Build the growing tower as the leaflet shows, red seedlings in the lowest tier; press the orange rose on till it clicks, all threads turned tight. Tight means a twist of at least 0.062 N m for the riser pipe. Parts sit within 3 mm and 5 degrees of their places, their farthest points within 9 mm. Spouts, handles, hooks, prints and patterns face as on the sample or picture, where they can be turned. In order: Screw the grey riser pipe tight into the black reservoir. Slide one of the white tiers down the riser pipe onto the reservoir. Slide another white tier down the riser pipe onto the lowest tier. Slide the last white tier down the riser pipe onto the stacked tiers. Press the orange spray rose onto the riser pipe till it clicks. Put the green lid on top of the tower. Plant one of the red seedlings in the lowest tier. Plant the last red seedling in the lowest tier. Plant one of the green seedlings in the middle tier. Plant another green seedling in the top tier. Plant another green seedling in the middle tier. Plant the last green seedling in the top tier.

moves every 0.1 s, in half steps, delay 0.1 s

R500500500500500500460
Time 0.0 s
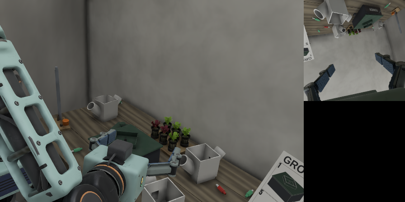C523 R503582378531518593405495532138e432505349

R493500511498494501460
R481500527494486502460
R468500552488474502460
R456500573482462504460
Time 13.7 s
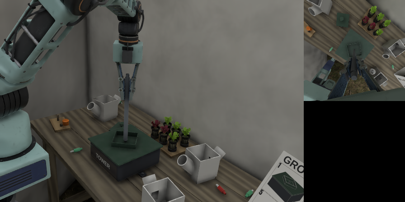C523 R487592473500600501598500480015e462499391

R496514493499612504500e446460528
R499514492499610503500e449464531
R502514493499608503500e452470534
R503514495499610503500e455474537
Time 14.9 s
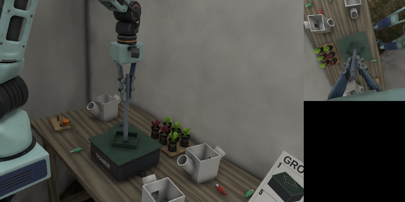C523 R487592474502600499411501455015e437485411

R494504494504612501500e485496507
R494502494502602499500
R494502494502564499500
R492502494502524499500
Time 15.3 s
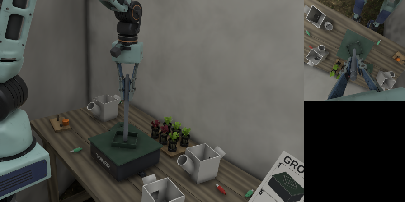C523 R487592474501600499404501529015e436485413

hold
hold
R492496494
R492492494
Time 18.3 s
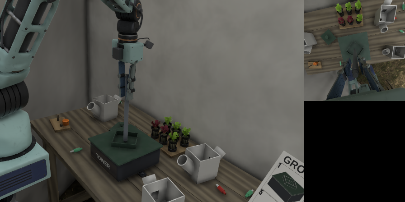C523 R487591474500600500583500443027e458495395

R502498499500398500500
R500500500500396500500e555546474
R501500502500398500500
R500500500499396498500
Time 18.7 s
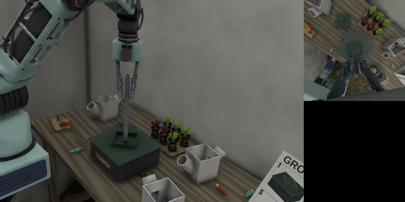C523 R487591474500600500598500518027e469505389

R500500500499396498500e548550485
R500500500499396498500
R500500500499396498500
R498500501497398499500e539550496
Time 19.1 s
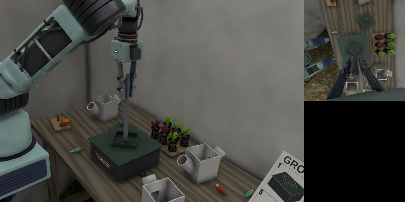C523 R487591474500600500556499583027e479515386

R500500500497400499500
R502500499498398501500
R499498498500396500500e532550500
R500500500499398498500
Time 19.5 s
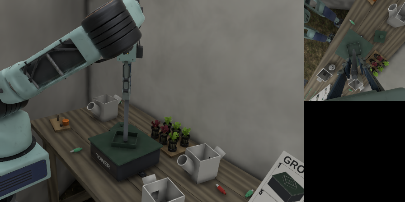C523 R487591474500600500482500598027e486526386

R500500500499398498500e527548506
R500500500499398498500
R500500500499396498500
R500500500497398499500e523544512
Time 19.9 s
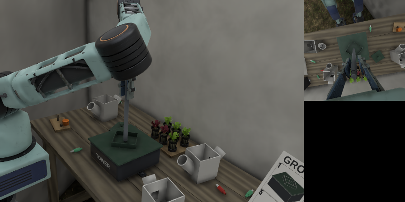C523 R487591474500600501417500556027e492536387

R500500500497398499500
R502500499499420498473
R500500500499464498500
hold
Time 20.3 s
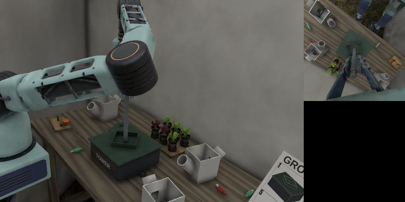C523 R487591474500600500400500495023e495543389

hold
R498500501501500502500
hold
R498500501501524502500e497494499
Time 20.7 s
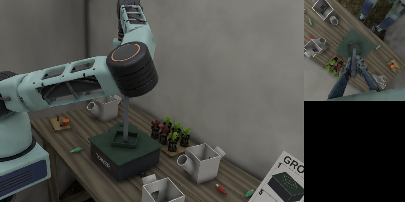C523 R487591474500600500400500494015e495543389

R498500501501570502500
R498500501501600502500e484464490
R498500501501608502500
R498502501501608502500
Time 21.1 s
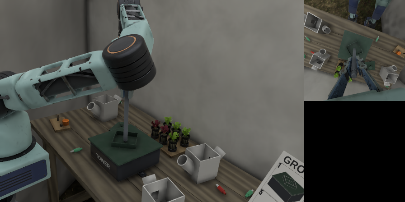C523 R487591474501600500412501547015e492535387

R496502501503610503500e476456489
R496502501503608503500
R496502501503610503500e471454494
R496502501501608502500
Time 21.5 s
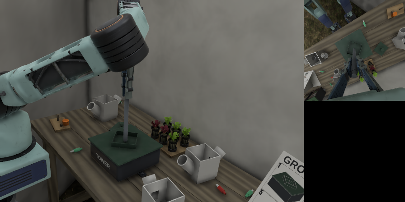C523 R487591474501600500475501597015e485525386

R496502501501606502500e468452500
R496504501503606501500
R496504501503608501500
R494504502503610501500e458450507
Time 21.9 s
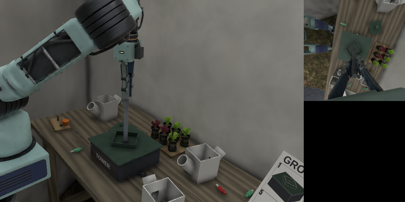C523 R487591474500600499554500584015e477513387

R494504502501608502500
R494506502501608502500
R494506502503610501500e451454518
R494506502501610502500
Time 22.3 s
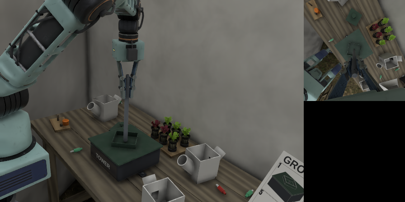C523 R487591474500600500599500517015e467502390

R494506502501608502500e450458526
R494508502501608502500
R494508502501608502500e450464533
R496508501501610502500e452468534
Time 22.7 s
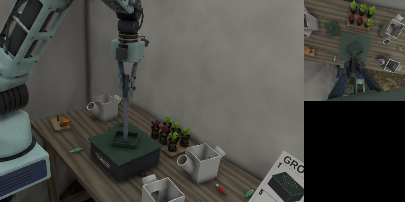C523 R487591474500600500579500439015e455493397

R496508501501608502500e454472533
R496508501501608502500e454476533
R496508501501608502500e460480532
R496508501503608501500e465484528
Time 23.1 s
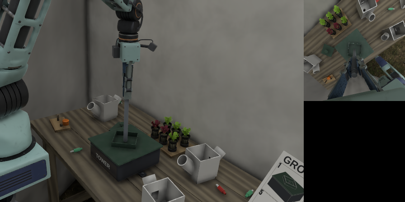C523 R487591474500600500509500400015e445488404

R496508501502610499500e469488527
R496508501500608500500e474490523
R496508501502610499500e476492522
R496508501502610499500
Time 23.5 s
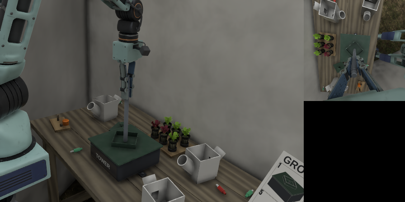C523 R487591474500600500432500427015e439485409

R496508501503606501500
R496508501503608501500
R496508501503608501500
R496508501500582500500
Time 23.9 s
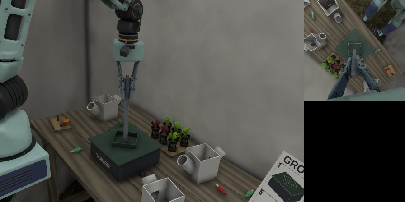C523 R487591474500600500400500500015e435484412

R496508501500540500500
hold
hold
R496508501500498500512
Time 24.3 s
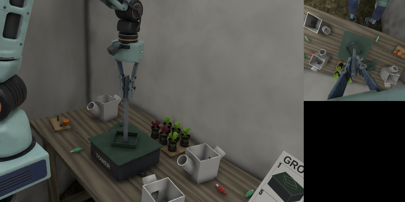C523 R487591474500600500404500528015e434484413

hold
hold
hold
R500500500500492500500
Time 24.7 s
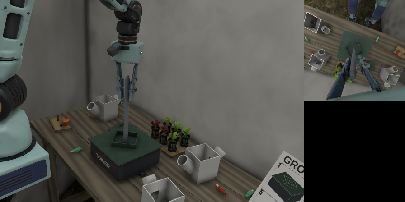C523 R487592474500600500404500528027e435484413

R500500500500454500500e510502491
R502500499500414500500
R501500497500396500500
R500500500500392500500e517504486
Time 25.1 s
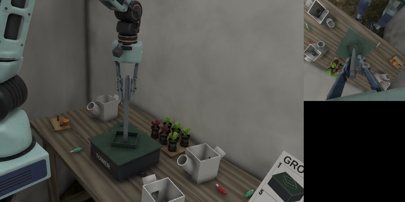C523 R487592474500600500401500484027e436485411

R500500500498392501500
R500502500498394501500e522508483
R500502500500392500500
R500500500500392500500e528510474
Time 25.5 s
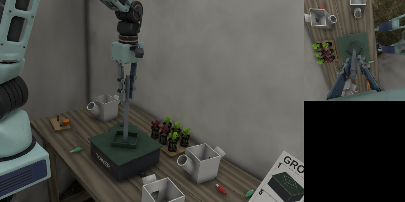C523 R487592474500600500445500417027e441486407

R500500500499392498500
R500500500499392498500e537516470
R500500500498390501500
R502500499498394501500
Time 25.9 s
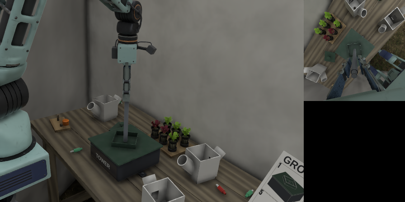C523 R487592474500600500524500403027e449490401

R500500500500390500500e550530465
R498498501500392500500
R500500500500392500500e556540465
R500500500500392500500
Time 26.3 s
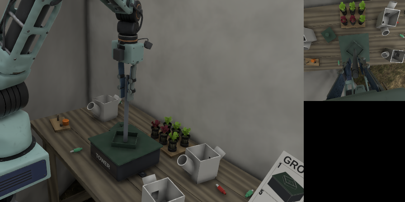C523 R487592474500600500588500452027e460497394

R500500500500392500500
R500500500499390498500e553548477
R500500500497392499500
R500500500497392499500
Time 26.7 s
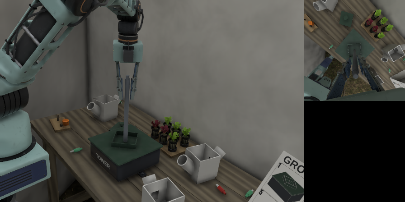C523 R487592474500600500595500532027e472507388

R500500500499392498500e546552486
R500500500500394500500
R500500500500392500500
R500500500499392498500e537552497
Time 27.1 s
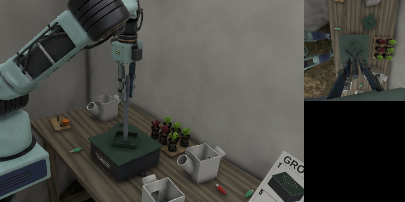C523 R487592474500600500541500591027e481518386

R500498500499392498500
R500500500497392499500
R500500500497392499500e531552505
R500500500499390498500
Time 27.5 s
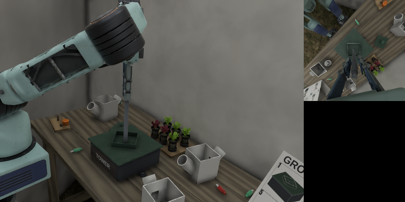C523 R487592474500600500462500592027e488530386

R502500499499392498500
R500500500499392498500e524546509
R500500500497392499500
R502500499497398499473e521544512
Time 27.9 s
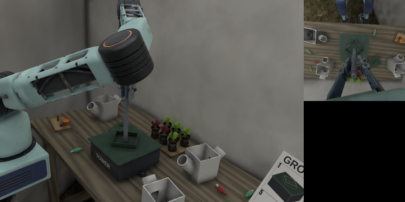C523 R487592474500600500406500534027e494540388

R500500500500438500500
R500500500500478500500
hold
hold
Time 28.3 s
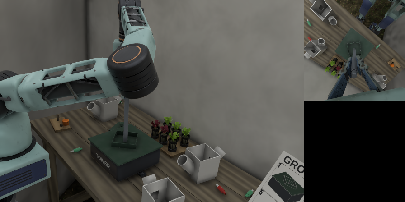C523 R487592474500600500400500496015e495544389

hold
R500500500500508500500
R500500500500546500500
R498500501500586500500e485464492
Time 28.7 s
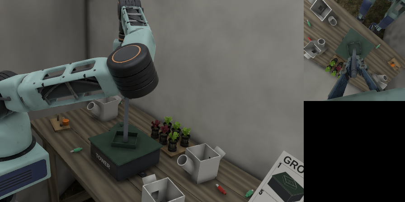C523 R487592474500600500400500503015e494542388

R498500501501604502500
R498500501501608502500
R497502499501608502500e476456491
R498502501501610502500
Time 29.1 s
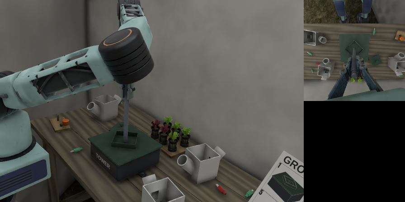C523 R487592474501600500432501573015e489531386

R498502501501608504500e473456496
R496502501503610503500
R496502501503610501500e470454499
R496502501501608502500
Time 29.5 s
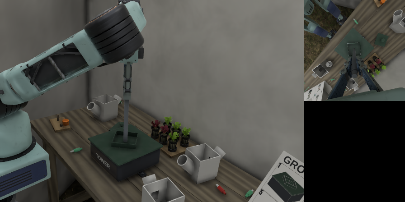C523 R487592474501600500508500600015e483521386

R496504501503608501500
R496504501503608501500
R497504503503608501500e459452511
R497504503503608501500
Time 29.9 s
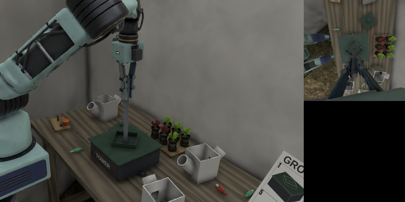C523 R487592474500600499578500562015e474509388

R497506503503610501500e455454516
R497506503503610501500
R497506503501608502500
R497506503501608502500e450460528
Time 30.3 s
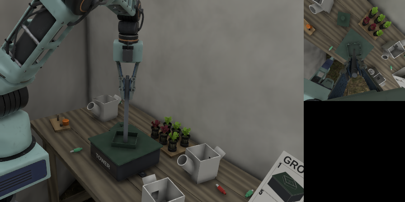C523 R487592474500600500598500483014e462498393

R497508503501606502500
R497508503501606502500e452468534
R497508503501608502500e454472533
R499508503501608502500e456474535
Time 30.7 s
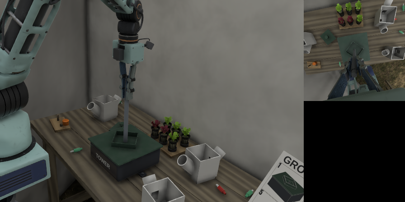C523 R487592474500600500555500416014e451491399

R499508503501608502500e460478534
R499508503500610500500e465484530
R498508501500610500500e469486527
R498508501503608501500e472488524
